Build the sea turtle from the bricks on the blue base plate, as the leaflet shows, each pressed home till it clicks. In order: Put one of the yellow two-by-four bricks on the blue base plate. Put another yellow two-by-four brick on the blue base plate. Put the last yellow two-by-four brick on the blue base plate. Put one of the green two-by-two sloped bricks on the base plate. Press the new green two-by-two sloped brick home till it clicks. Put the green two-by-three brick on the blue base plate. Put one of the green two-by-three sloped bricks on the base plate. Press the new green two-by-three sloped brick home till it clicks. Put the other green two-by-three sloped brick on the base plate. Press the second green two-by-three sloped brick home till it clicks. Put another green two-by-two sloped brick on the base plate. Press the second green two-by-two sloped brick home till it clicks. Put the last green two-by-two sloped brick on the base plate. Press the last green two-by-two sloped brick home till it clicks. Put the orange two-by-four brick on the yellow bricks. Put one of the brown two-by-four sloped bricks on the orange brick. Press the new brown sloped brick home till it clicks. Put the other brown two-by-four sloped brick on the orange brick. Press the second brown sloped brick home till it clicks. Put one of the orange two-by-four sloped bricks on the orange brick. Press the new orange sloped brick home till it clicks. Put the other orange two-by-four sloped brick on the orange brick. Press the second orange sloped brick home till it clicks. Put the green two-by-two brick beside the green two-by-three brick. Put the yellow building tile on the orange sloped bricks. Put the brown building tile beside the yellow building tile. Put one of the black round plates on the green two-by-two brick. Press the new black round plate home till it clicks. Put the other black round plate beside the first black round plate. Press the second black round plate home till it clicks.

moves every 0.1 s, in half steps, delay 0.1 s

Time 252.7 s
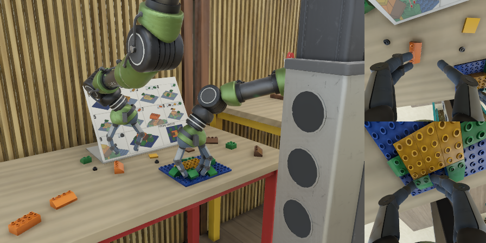C515 R506602469502600503595497530032t500475647i512517647m488530647e596511445 L450590492500600500596500526049t500534646i512467647m488468647e484506423

R502500498
R502504498
hold
hold
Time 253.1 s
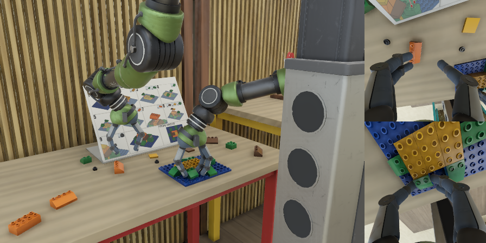C515 R506602469501600504595498530032t500475647i512517647m488530647e597511445 L450590491500600500596500526049t500534646i512467647m488468647e484506423

Rt500504498i500499500
Rt500506496i500498499
Rt500508494i500497498
Rt500509494i500493497
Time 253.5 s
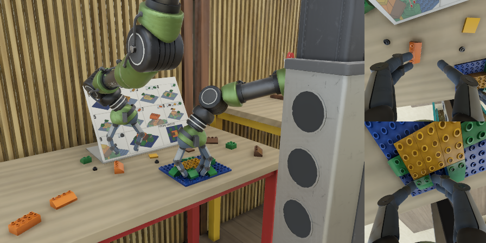C515 R506602469501600504595498530031t500476645i512520647m488530647e597511445 L450590491500600500596500526049t500534646i512467647m488468647e484506423

Rt500509495i500490496
Rt500508499i500485495
Rt500505501i500487496
Rt500502500i500496499
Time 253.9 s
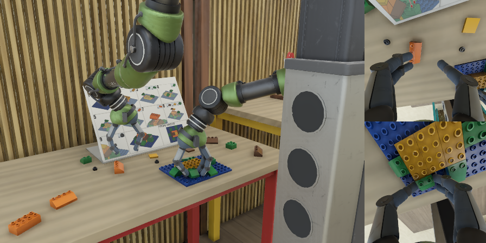C515 R506602469501600504595498530030t500479643i512521647m488530647e597511445 L450590492500600500596500526049t500534646i512467647m488468647e484506423

R502500498t500500499i500501500m500501500
Rt500498498i500503500m500503500
R502498498t500498499i500503500m500502500
R502480500496494501500m500499500
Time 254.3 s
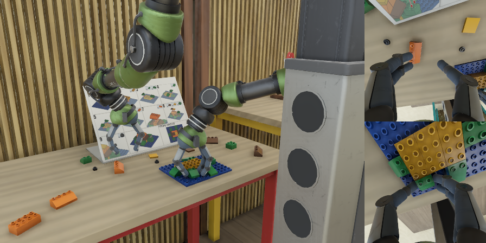C515 R506602469501600504595498530033t500477643i512523647m488531647e597511445 L450590491500600500596500526049t500534646i512467647m488468647e484506423

R502462500491490502500i500501500m500497500
R498456498t500498501i500506499
R493464492t500496502i500505499
R483478486498498500500t500496502
